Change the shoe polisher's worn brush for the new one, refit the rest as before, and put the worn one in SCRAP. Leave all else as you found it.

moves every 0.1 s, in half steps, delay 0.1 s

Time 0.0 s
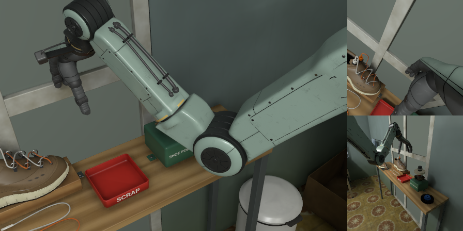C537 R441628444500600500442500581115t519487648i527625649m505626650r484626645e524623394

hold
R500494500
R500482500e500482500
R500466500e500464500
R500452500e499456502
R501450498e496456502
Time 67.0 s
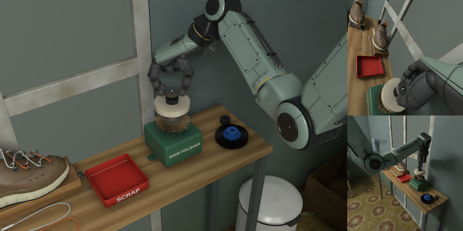C537 R498648479500600500403500523036t520528648i531583650m508584650r487549574e564617404

R518456513t500511498i499495499m500493498r500501497
R537478527t500512498r500501497
R558518543r500501497
R570552550i499495499
R573566553r500501498
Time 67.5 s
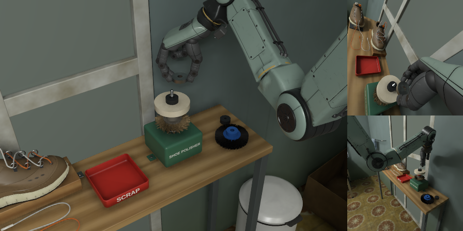C537 R506642485500600500403500523036t520528649i531583650m508583650r487550569e566615408

R570570550
R566574549
R563576547
R561578545
R558580543
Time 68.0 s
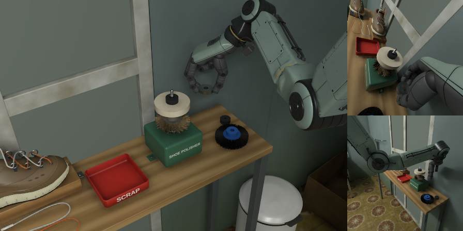C537 R523660497499600499403500523036t520528649i531583650m508583650r487551567e573614413

R554582539503498500500
R548582533
R537578527
R525568519
R515554510
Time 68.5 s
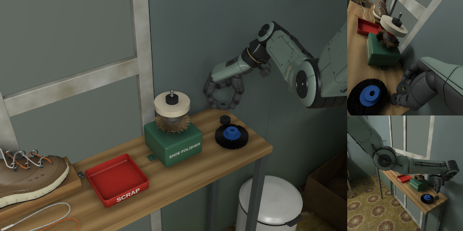C537 R538684509499600499403499522036t519528649i531583650m508583650r487551567e577608424

R505538504
R500528500
R500520500501500498500
R500510500
hold
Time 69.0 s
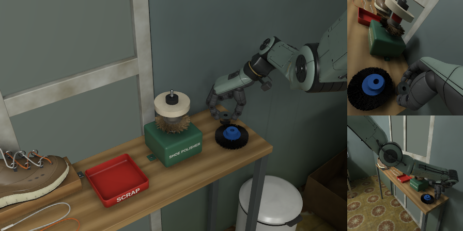C537 R541695510500600500403500522036t519528649i531583650m508583650r487551567e577603430

hold
Rt501511498
Rt500505499i500498500m500497499
Rt500499500i500501500m500501500
hold
Ri500501500m500501500
